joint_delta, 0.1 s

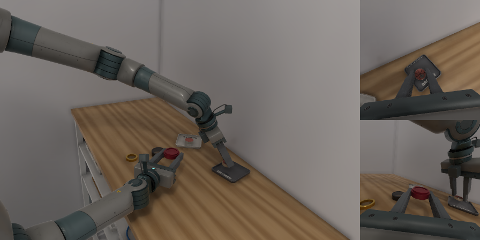R joints 5 -8 -20 83 -102 22 -84, 646 127 885, 74 67 -4, 67 -74 0, 56. L joints 69 12 -92 59 53 -50 -135, 834 43 867, 49 -13 -86, -25 -97 0, 37. Torso joints 829. Base. Camera 255 -688 1433, 41 81 -41, 90 -43 5

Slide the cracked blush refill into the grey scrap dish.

R500500500500500500500490 L495493500485501508494497 B500500500
